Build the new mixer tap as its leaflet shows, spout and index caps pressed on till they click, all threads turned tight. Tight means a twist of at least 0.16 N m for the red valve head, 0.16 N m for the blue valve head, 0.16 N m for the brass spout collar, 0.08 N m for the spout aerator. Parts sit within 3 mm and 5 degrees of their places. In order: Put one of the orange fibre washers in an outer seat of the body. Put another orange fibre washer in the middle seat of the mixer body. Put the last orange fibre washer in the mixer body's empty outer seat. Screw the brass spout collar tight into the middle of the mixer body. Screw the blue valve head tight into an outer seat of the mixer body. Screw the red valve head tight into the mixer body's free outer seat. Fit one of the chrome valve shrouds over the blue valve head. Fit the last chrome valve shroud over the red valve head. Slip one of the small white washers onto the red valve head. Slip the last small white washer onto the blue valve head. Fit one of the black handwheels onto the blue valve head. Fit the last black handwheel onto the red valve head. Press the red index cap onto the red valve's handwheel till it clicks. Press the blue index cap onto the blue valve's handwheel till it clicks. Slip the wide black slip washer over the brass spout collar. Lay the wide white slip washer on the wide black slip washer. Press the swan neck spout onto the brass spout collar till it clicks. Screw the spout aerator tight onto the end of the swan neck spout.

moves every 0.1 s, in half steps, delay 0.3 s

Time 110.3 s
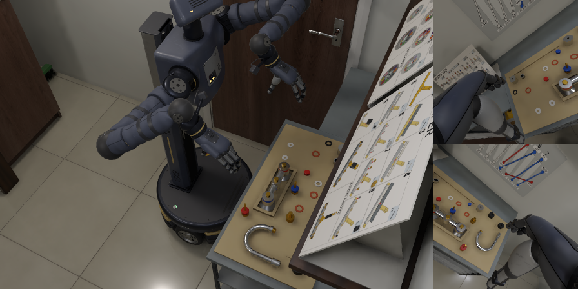C551 R487795475500600500591500459096t515488623i521606624m504606625r487607622l472604602e399791491 L545813561500600500409500541096t515512623i521394624m504394625r487393622l472396602e562769642

hold
B497500495
B488500483
B477501466
R486496502 L489496502 B467501450
L484494501 B460502440
B455503433
R498498503 B454503431
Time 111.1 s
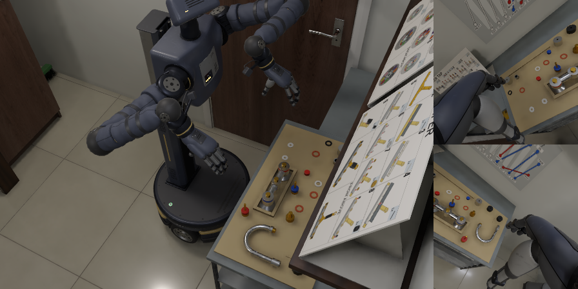C551 R467795476499600500587501451096t515488623i521606624m504606625r487607622l472604602e380791500 L533813556499600500413499549096t515512623i521394624m504394625r487393622l472396602e556769635

B456503437
L504500502 B461502445
B469501456
R507502498 B479501469
L509504498 B491501485
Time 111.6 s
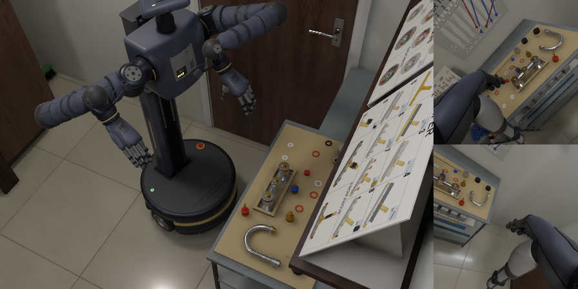C551 R410794490500600500573500431096t515488623i521606624m504606625r487607622l472604602e333791534 L493813551500600500427500569096t515512623i521394624m504394625r487393622l472396602e537769621

R512502495 B504500497
B518500501
R510502494 B531500501
B543500500
L504502495 B552500500
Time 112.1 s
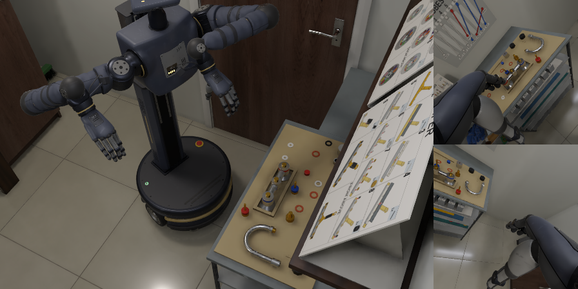C551 R401794493500600500569500428096t515488623i521606624m504606625r487607622l472604602e326791540 L487813549500600500431500572096t515512623i521394624m504394625r487393622l472396602e534769617

B558500499
B561500500
B561500500
B556500500
B548500500
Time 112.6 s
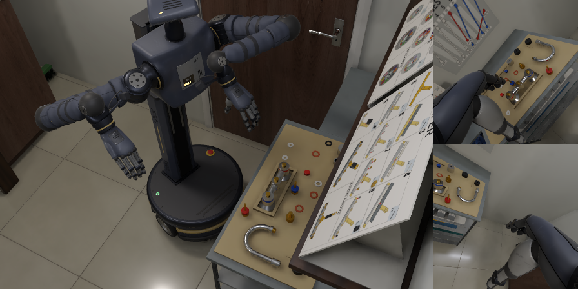C551 R421795471500600500569500428096t515488623i521606624m504606625r487607622l472604602e346791519 L507813528500600500431500572096t515512623i521394624m504394625r487393622l472396602e554769597

B537500500
B524500500
B511500500
hold
hold
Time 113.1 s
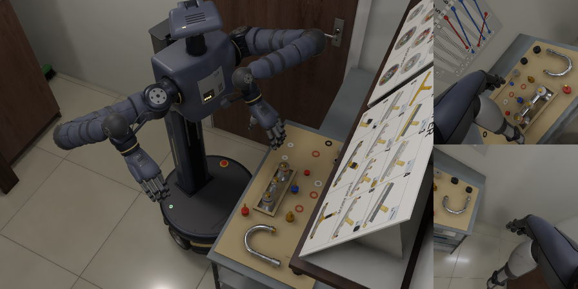C551 R438795454499600501569501428096t515488623i521606624m504606625r487607622l472604602e362791502 L524813511500600501431499572096t515512623i521394624m504394625r487393622l472396602e570769580

hold
hold
hold
hold
hold
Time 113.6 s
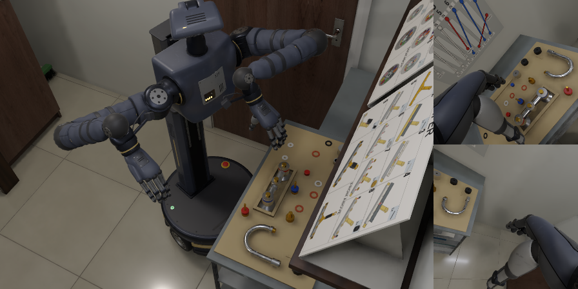C551 R438794454500600500569500428096t515488623i521606624m504606625r487607622l472604602e362791502 L523813511500600500431500572096t515512623i521394624m504394625r487393622l472396602e570769579

hold
hold
hold
R500508500e500508500 L500508500e500508500
R500524500e500524500 L500524500e500524500
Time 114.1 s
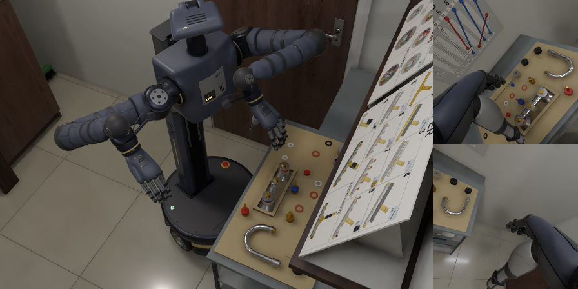C551 R438794454500600500569500428096t515488623i521606624m504606625r487607622l472604602e362791502 L524813511500600500431500572096t515512623i521394624m504394625r487393622l472396602e570769579

R499540502e499536502 L500540500e500540500
R500550500e496542505 L500550500e502548501
R500552500e496542505 L500552500e502548499
R500544500e497540503 L502544501e502542501
R500534500e501540498 L500536500e499538502
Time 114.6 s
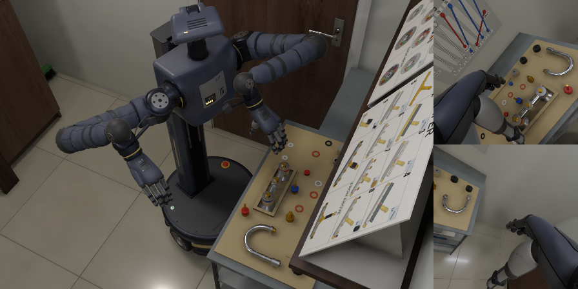C551 R438803454500600500569500428096t515488623i521606624m504606625r487607622l472604602e362798503 L524821511500600500431500572096t515512623i521394624m504394625r487393622l472396602e570777579

R499524502e508540488 L499522502e498530501
L500508500
hold
hold
hold
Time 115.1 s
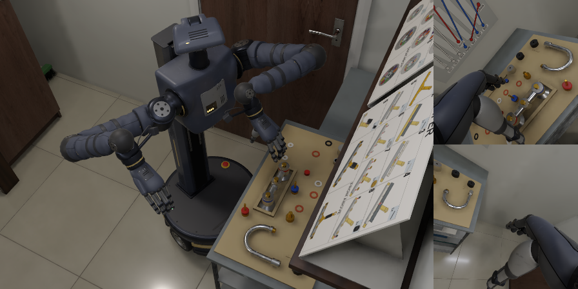C551 R438811454500600500569500428096t515488623i521606624m504606625r487607622l472604602e362808502 L524829511500600500431500572096t515512623i521394624m504394625r487393622l472396602e570786579

R502500501
E506500
E527501
E557502
E583503
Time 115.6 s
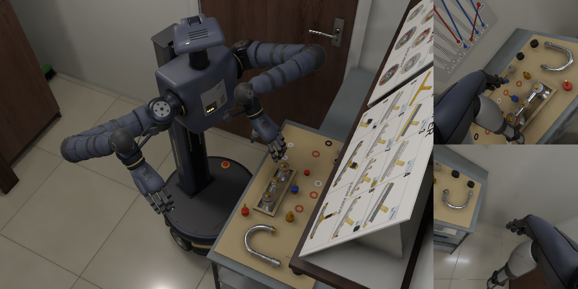C551 R438811454500600500569500428096t515488623i521606624m504606625r487607622l472604602e362807502 L524829511500600500431500572096t515512623i521394624m504394625r487393622l472396602e570785579

E590504
E575503
hold
hold
hold
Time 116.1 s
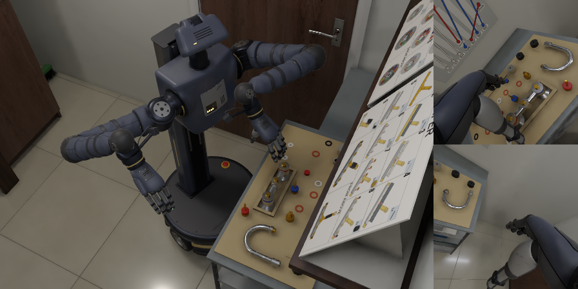C551 R438811454500600500569500428096t515488623i521606624m504606625r487607622l472604602e362807502 L524829511500600500431500572096t515512623i521394624m504394625r487393622l472396602e570785579

hold
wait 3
R503502500
R520514499504494498500
R552538498512484492500
R591566500520472486500
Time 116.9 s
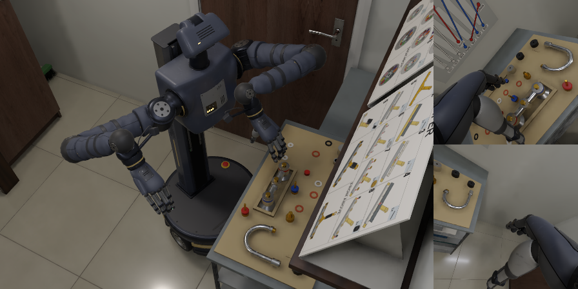C551 R438811454500600500569500428096t515488623i521606624m504606625r487607622l472604602e362807502 L524829511500600500431500572096t515512623i521394624m504394625r487393622l472396602e570785579

R621588508527466481500
R639600524533462478500
R640602544535464478500
R628592554535468478500
R604574554530476481500e550546461
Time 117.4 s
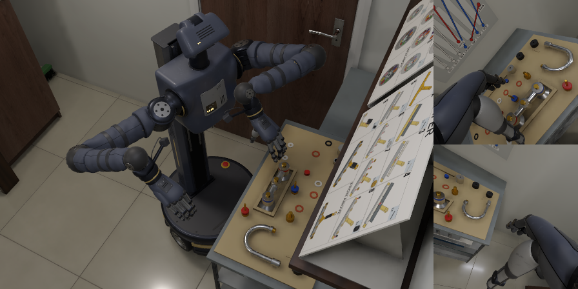C551 R460827456509598519583503445096t515488623i521606624m504606625r487607622l472604602e372816489 L524829511500600500431500572096t515512623i521394624m504394625r487393622l472396602e570785579

R572552545522484484500
R538524526511492491500
R512508511
hold
hold
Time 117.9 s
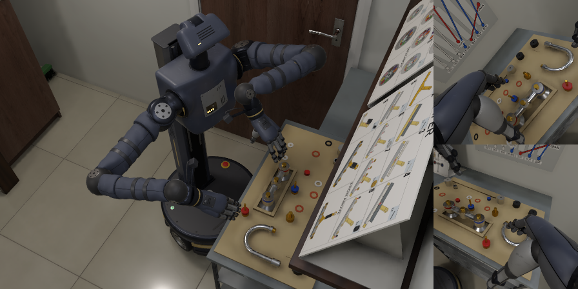C551 R488846470516587547594500467096t515488623i521606624m504606625r487607622l472604602e385827479 L524829511500600500431500572096t515512623i521394624m504394625r487393622l472396602e570786579

hold
hold
Li499500500m500513500r500505501
Li497500500m500539491r500528499l501515506
Li495500500m501557468r501560478l505546502
Li495500500m502548453r502560452l507564478
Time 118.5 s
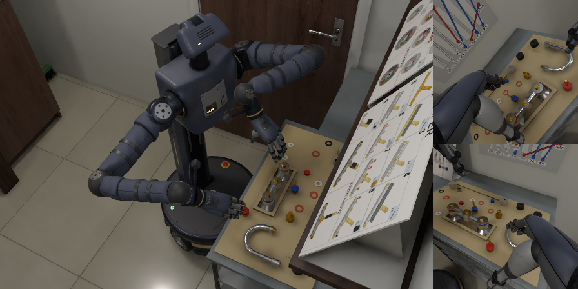C551 R488847470517587547594500467096t515488623i521606624m504606625r487607622l472604602e384827479 L524829511500600500431500572096t515512623i521394624m504394625r487393622l472396602e570786579

Lm502524459r504536447l506549454
Lm501506478l503521458
Ll500500478
Ll500499493
Lm500500499r500500499l500499497
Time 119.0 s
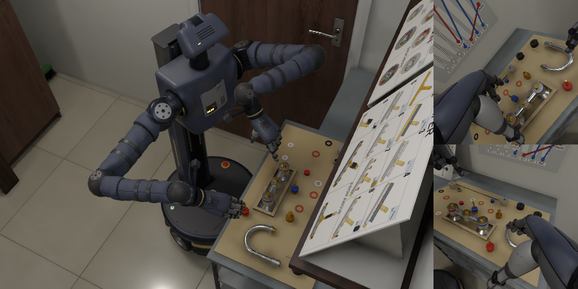C551 R488847470517587547594500467096t515488623i521606624m504606625r487607622l472604602e384827479 L524829511500600500431500572072t515512623i515395624m506456578r490460573l478463574e570786579

Lt500498500i500504501l501500497
L506506500t500490501i500516501
L517514496t500488501i500517498
L528524493t500487499i500514494
L535532491t500488494i501513483
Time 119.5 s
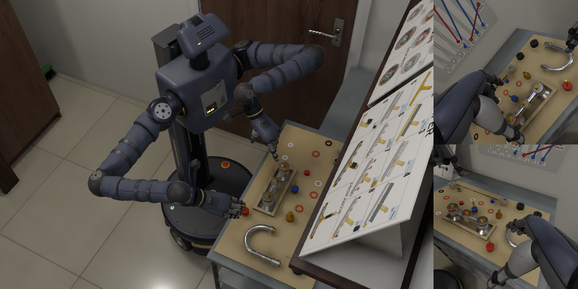C551 R488847470517587547594500467096t515488623i521606624m504606625r487607622l472604602e384827479 L525830511500600500431500572061t515506624i515405625m506456574r490460566l479461560e571786579

L543540490t500487486i501511485
L549544487t500488484i500505491
L556548485t500492489i500503497
L556550485t500494497i501505498m500500499r500500499e522528517
L556552485t500501500i500499499m500501500
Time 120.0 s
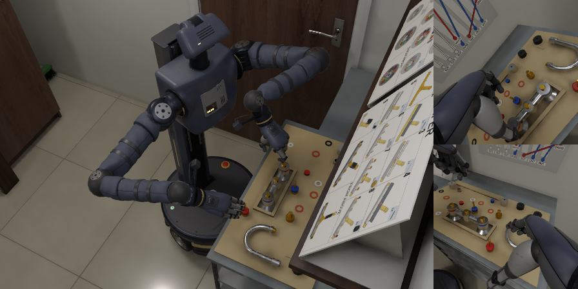C551 R488847470517587547594500467096t515488623i521606624m504606625r487607622l472604602e384827479 L534839508500600500431500572033t516487612i516423608m506456574r490460566l479461560e576793582

L553550485t500497499i500504499
R500500500 L553552485t501489496i501510497m500500498r500500498l500500498
L554552487t501498498i500500501m500499500r500500501l500500501
L553552485i499497501r500500501l500500501
L553552485i499493502m500500501
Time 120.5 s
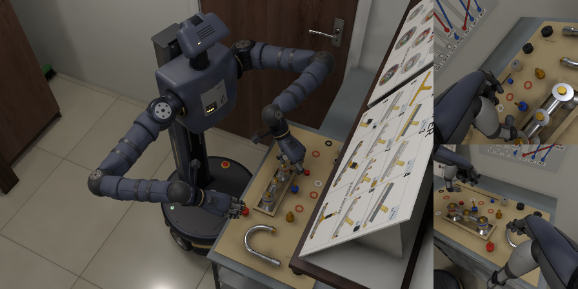C551 R488847470517587547594500467096t515488623i521606624m504606625r487607622l472604602e384827480 L549853504500600500431500572023t516481607i517428606m506457574r490460565l479461559e582802587

L552552487e509524511
L549552487
L543548487
L538544491
L531538492
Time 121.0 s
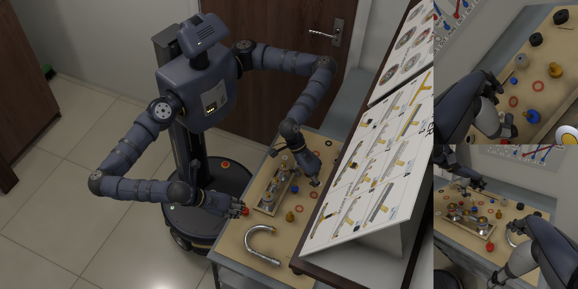C551 R488847470517587547594500467096t515488623i521606624m504606625r487607622l472604602e384827479 L563867500500600500431500572026t517482606i516425608m506456574r490460566l479461560e585810589

L521532494
L510520498
L503508500
hold
hold
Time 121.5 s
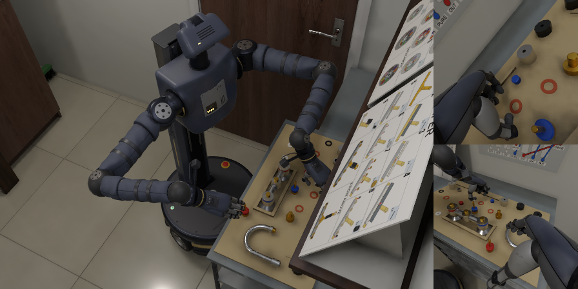C551 R489847470517587547594500467096t515488623i521606624m504606625r487607622l472604602e384827479 L571877498500600500431500572026t517482606i516425608m506456574r490460566l479461560e585816590

L499518499
L497538497499498499500
L497542500
L499534501e498510496
L500520500e497504495
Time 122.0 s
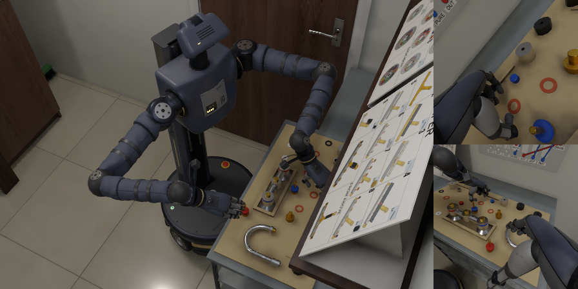C551 R488847470517587547594500467096t515488623i521606624m504606625r487607622l472604602e384827479 L570881498500600500430500572026t517482606i516425608m506456574r490460566l479461560e585819589

hold
hold
hold
hold
hold
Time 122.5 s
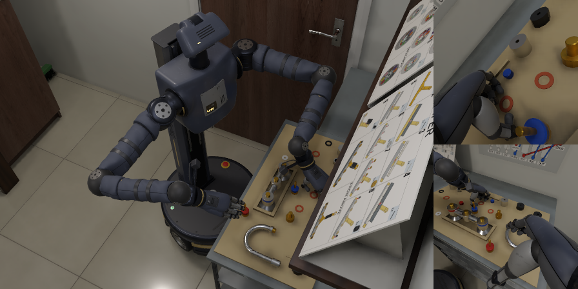C551 R488847470517587547594500467096t515488623i521606624m504606625r487607622l472604602e384826480 L570886498501600499430501572026t517482606i516425607m506456574r490460566l479461560e585820589

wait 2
Lt500498500i500502500
Lt500495500i500505500
hold
Li500505500
Li500505500
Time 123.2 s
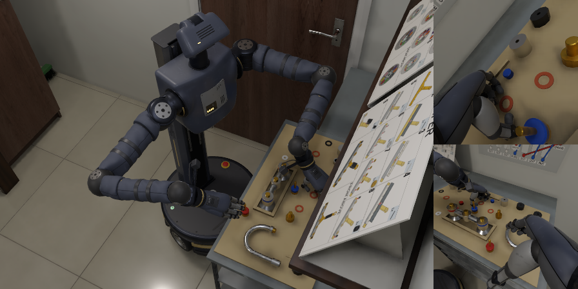C551 R488847470517587547594500467096t515488623i521606624m504606625r487607622l472604602e384826480 L570886498500600499430501572024t517480607i516426607m506456574r490460566l479461560e585820589

hold
Lt501498500i501505500
Lt501497500i501505500
Lt501496500
Lt500500499i499500500
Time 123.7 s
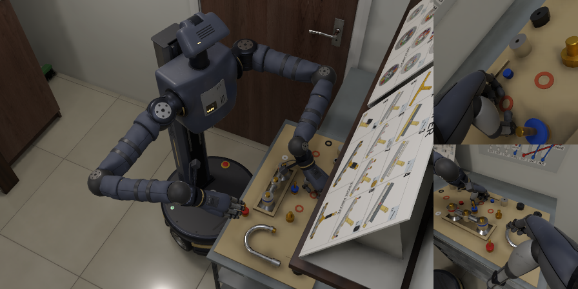C551 R488847470517587547594500467096t515488623i521606624m504606625r487607622l472604602e384826480 L570886498500600500430501572017t517476606i517433607m506456574r490460566l479461560e585820589

Lt500498499i500502499r500500499l500500499
Lt500496498i501505498m500500497r500500497l500500497
Lt500494498i501506497l501500497
L500496500m500500497r500500497
L500490500t500494498i501508497m500500497r500500497l501499497
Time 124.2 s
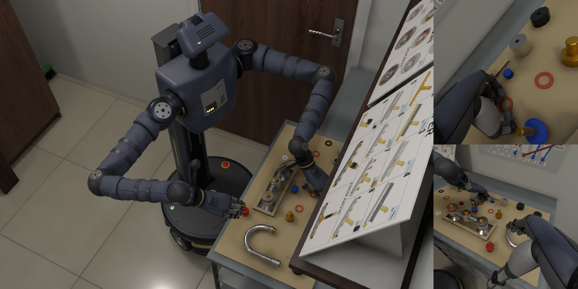C551 R488847470517587547594500467096t515488623i521606624m504606625r487607622l472604602e384826480 L570886498500600500430501572014t518475607i518435608m506456573r490460565l478461559e585820589

L500488500m500500497r500500497
Lm500500497r500500497
Lm500500497r500500497l500500498
hold
Lm500500497r500499497l500500498
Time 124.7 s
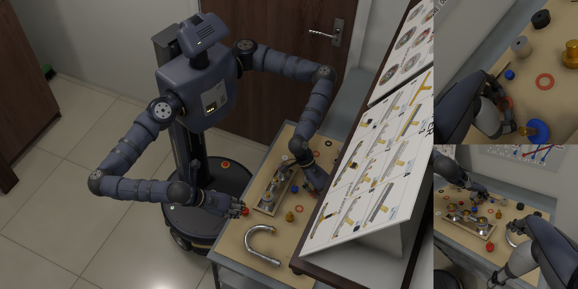C551 R488847470517587547594500467096t515488623i521606624m504606625r487607622l472604602e384826480 L570884498500600499430501572014t518474607i517435608m506456568r490460560l479460555e585819589

L496480504
L491454510500502500500
L473434524500506500500t499494497m500499498r499499499l500499499
L453428541500510500500e507456522
L438432555500512500500e507452528
L429442565501514501500r500499499l500499499
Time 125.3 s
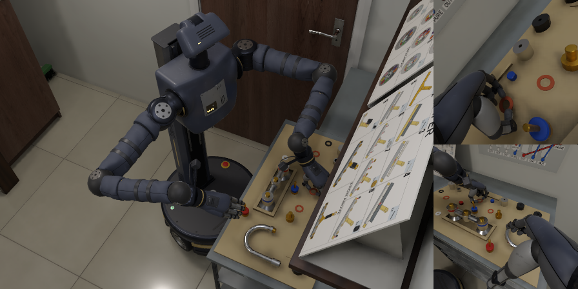C551 R489847470517587547594500467096t515488623i521606624m504606625r487607622l472604602e384826480 L569878499500600499431501572014t518474607i517435608m506456564r491459557l479460552e586815591

L425458570501514501500
L426474568501514501500
L441498552503510500500
L462518534503506500500
L481520515501504501500e501502501
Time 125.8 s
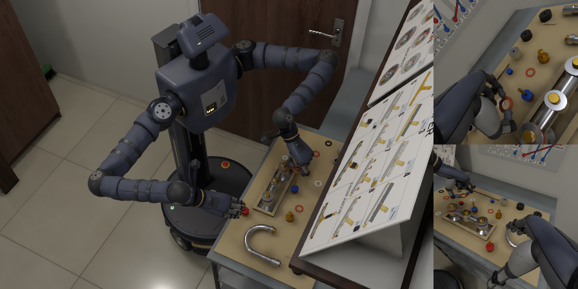C551 R488847470517587547594500467096t515488623i521606624m504606625r487607622l472604602e385827479 L551862515500600499440501580015t517474607i517434608m506455563r490458556l478458551e588807598

L495510506
hold
hold
L499502499
L498504496
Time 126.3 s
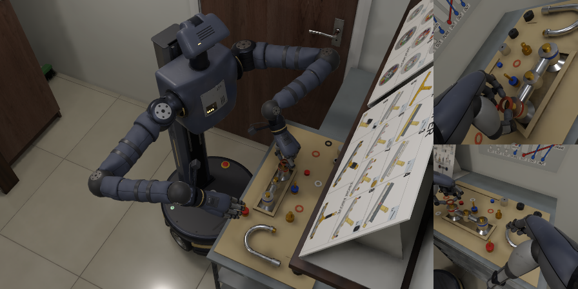C551 R489847470517587547594500467096t515488623i521606624m504606625r487607622l472604602e385827479 L544865522500600500444500583015t517474607i517434608m506455563r490458556l478458551e588807599

L498506496
L499508499
L499512501
L499518501
L500516500
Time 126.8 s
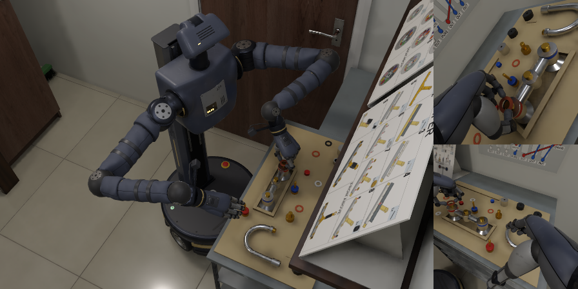C551 R488847470517587547594500467096t515488623i521606624m504606625r487607622l472604602e385827479 L543866521500600500444500583015t517474607i517434608m506455563r490458556l478458551e588808598

L500512500
hold
hold
L500500500
hold
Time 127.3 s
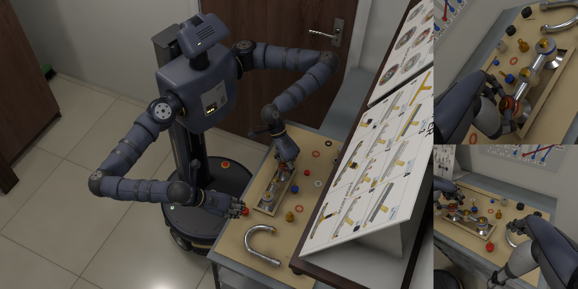C551 R489847470517587547594500467096t515488623i521606624m504606625r487607622l472604602e385827479 L543870521500600500444500583015t517474607i517434608m506455563r490458556l478458551e588810597

Lt499495498i501506498r500499500
Lt500498499i501502499
L500498500500498500500t500501500i500499500r500501500
Lt500503500i499498500r500501500
Lt500504501i499496500
L500498500500498500500t499507500i499491499m500501503r500501502l500501502
L501496501t500502499i500496499m500501507r500501503l500501503
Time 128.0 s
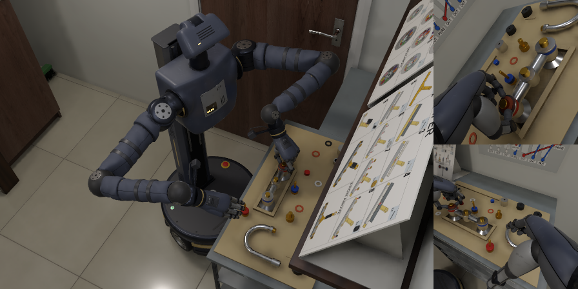C551 R488847470517587547594500467096t515488623i521606624m504606625r487607622l472604602e385827479 L543869521500600500443500582016t517475607i517434608m506455563r490458556l478458551e588810597

L507480507t499504499i499494500m500502507r500501508l501502506
L518466516m500500507l500501504
L545478534t500502500m500500505l500500503
L574504552i500499500r500500502l500500502e527504599
L590526564500502500500r500500502e524516618
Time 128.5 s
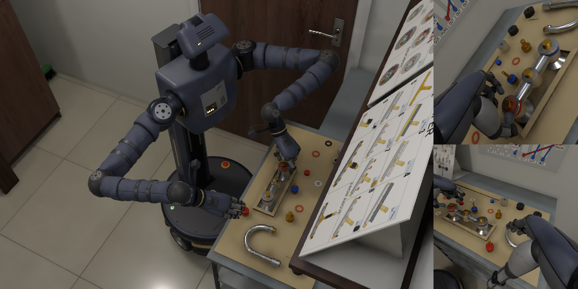C551 R488847470517587547594500467096t515488623i521606624m504606625r487607622l472604602e385827479 L545865523500600500442500582025t516482607i516425608m506457570r490460563l478460556e589808600

L591534567m500500501e516524621
L585538564500502500500l500500501e507526619
L580538557500502500500
L567532548
L550526537l501501501
